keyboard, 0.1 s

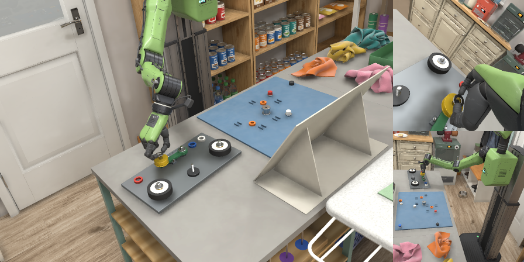R -201 697 960, -1 100 0, -62 0 -78, 10, tips 17 29 107, 18 63 108, 6 45 64, -10 42 57. Base. Camera 760, -6 54 84, 99 12 0

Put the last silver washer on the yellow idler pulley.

> f2 x10
